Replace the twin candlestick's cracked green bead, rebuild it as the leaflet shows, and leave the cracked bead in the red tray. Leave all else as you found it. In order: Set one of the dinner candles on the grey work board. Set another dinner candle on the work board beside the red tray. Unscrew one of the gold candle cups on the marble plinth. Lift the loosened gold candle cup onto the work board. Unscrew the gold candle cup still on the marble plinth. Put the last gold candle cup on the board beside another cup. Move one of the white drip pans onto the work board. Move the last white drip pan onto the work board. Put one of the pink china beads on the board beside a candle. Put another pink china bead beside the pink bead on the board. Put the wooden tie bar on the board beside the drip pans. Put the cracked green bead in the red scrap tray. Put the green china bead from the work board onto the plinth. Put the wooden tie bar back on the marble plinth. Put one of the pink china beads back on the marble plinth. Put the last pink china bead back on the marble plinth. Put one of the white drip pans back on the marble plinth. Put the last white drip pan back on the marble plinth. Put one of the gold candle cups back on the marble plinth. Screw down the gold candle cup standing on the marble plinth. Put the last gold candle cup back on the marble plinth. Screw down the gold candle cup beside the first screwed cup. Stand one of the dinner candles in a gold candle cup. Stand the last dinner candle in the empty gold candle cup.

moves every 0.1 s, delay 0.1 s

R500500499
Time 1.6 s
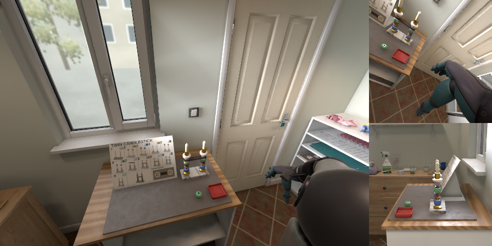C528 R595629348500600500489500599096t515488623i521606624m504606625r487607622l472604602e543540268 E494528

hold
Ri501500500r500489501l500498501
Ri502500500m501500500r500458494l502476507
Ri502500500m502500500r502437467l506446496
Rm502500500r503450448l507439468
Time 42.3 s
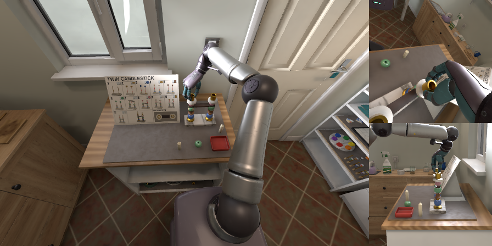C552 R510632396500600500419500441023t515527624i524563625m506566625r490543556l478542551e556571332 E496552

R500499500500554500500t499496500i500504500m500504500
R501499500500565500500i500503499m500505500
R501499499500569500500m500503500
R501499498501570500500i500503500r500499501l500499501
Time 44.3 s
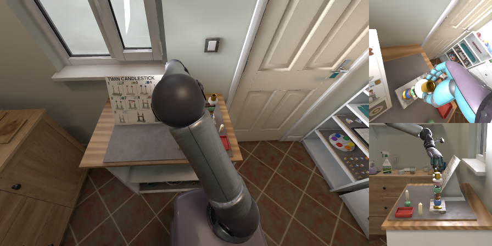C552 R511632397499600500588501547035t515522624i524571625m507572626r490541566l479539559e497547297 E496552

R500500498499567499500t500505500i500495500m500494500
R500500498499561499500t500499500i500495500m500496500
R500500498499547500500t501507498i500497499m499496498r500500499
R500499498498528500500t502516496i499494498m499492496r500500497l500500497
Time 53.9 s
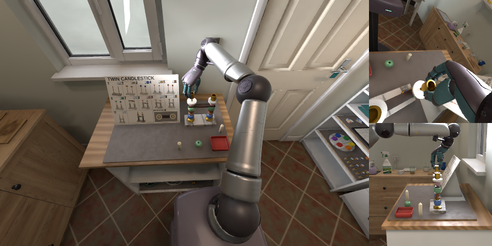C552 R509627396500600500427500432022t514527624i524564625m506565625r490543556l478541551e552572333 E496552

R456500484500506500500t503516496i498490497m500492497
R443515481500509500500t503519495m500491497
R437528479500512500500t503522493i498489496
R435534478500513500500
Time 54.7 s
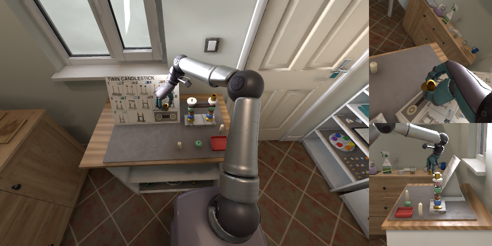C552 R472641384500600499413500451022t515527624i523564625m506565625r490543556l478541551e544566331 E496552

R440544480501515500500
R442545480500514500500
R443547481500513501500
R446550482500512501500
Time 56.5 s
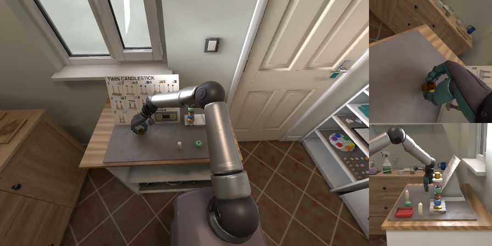C552 R434679373500600500402500478024t515526624i523564625m506565625r490543556l478541551e522580339 E496552

R506473500t500492500i500510500m500509500r500499502l500499501
R512473502i500509500m500508500r500500504l500498505
R520473504t500496500r500499504l500499504
R526471505m501501500r501497504l500499503
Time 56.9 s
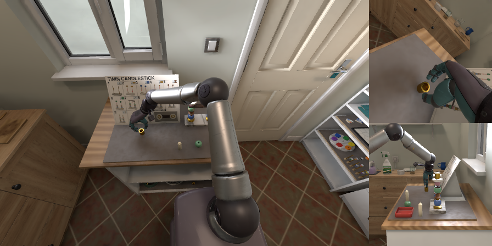C552 R436671373500600500402500478040t515519624i524573625m506573625r490542558l478540552e524575337 E496552

R531469506t500501500r500497504l501499504
R533469507r500499505l501499504
R535470508500502500500
R536471507500504500500
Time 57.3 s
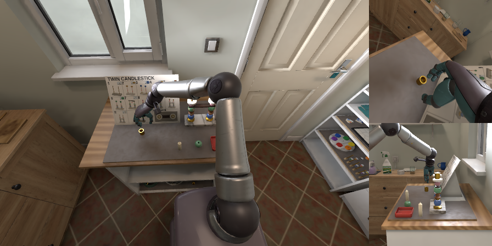C552 R445661375500600500402500478041t515518624i523575625m507575625r490540564l479539558e531569333 E496552

R536472507500510500500l500500501
R537473507500517500500
R537474508500528500500
R538475508500538500500
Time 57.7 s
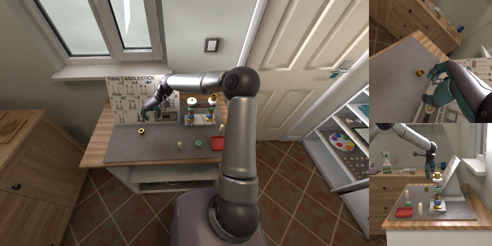C552 R457651378500600500401500488041t515519624i523575625m507574625r490540566l479539559e540561327 E496552

R538475508500548500500
R539476508500555500500
R538478508500558500500
R537480507500558500500
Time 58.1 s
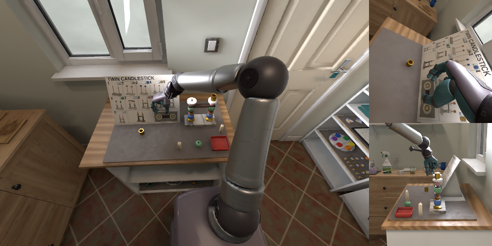C552 R470643381500600500408500540041t515519624i523575625m507574625r490540566l478539560e542546312 E496552

R535481507500555500500
R532482507501550500500
R529483507501546500500
R529484507501545499500
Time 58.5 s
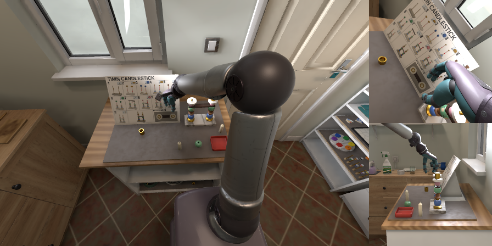C552 R482637384500600499452501588041t515519624i523575625m507574625r490540566l478539560e528536294 E496552

R530485507500546499500
R532484507500549499500
R535484508500554498500e449513486
R539484509500559498500e447519496
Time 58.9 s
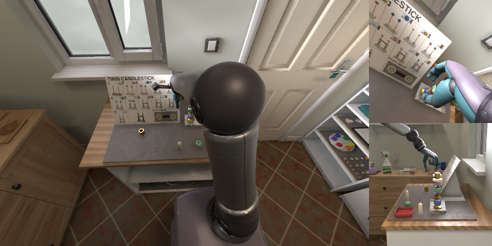C552 R492632387498600499505501600041t515519624i523575625m507574625r490540566l478539560e513536285 E496552

R541484510501562498500
R543484510501564498500
R543486509500564498500
R543488509499564498500
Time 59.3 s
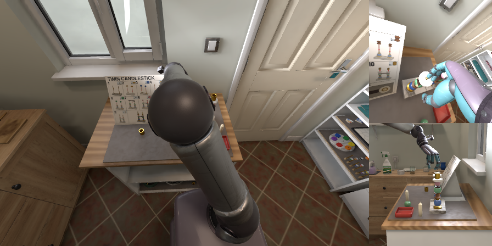C552 R506627390498600500570501572041t515519624i523575625m507574625r490540566l478539560e497542286 E496552

R543491509499564498500
R543493509499563499500
R544495509499560499500
R544497509498554500500
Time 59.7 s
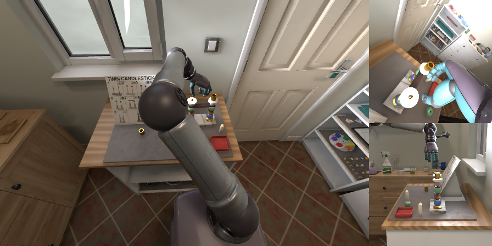C552 R521623394499600501600501503041t515519624i523575625m507574625r490540566l478539560e489555302 E496552

R543500508498545500500
R539503507499536500500
R530506505500525500500
R521507503500516500500
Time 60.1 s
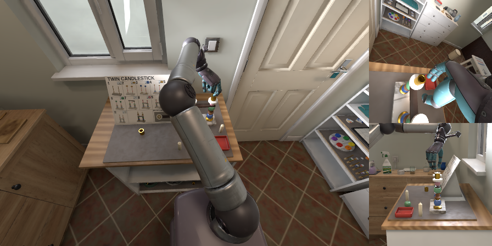C552 R535623397500600500585500448041t515519624i523575625m507574625r490540566l478539560e496567321 E496552

R511505501
R506502500
hold
hold
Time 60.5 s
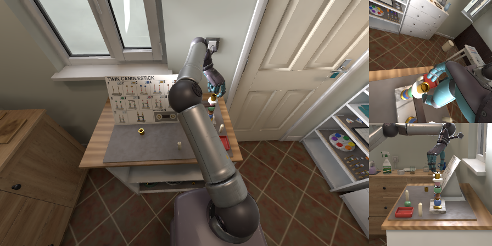C552 R540625398500600500577500436041t515519624i523575625m507574625r490540566l478539560e500571326 E496552

hold
R501505499
R501510499
R500516499
R501517499
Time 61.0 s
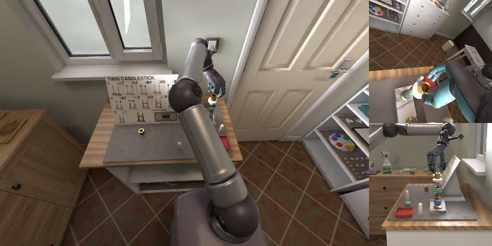C552 R540626398500600500577500436041t515519624i523575625m507574625r490540566l478539560e500571326 E496552

R501514499
R501509499t500506500i500494500m500494500
R501505499t500512500i500488500m500488500
Rt500505500i500494500m500495500
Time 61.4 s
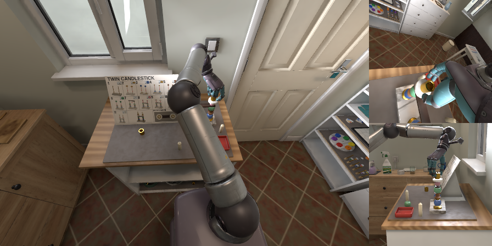C552 R540631398500600500577500437039t515520624i523574625m507573626r490540566l478539560e499573327 E496552

Rt501508498i500497499m500496498r500500499l500500499
Rt501516495i499495498m499494497r500500497l501501498
Rt502524492i499490497m499489496l501501497
Rr500500497
